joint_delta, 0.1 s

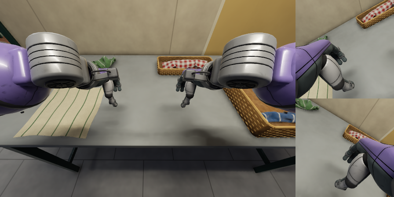R joints 107 56 -73 137 54 -87 81, 450 -119 167, 0 13 -99, 100 0 0, 58, tips 15 11 125, 21 83 126, 4 83 125, -13 84 122. L joints 102 52 -67 137 52 -92 83, 451 112 168, 1 -13 -99, -100 -4 0, 56, tips 15 -11 124, 21 -82 125, 4 -83 125, -13 -82 122. Torso joints 384. Base. Head 0 49. Camera 179 1 461, 66 0 -75, 0 -100 0

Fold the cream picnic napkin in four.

R500500500501500499500501t500500500i500500500m500500500r500500500 L500500500501500500500499t500500500i500500500m500500500r500500500 B499535500
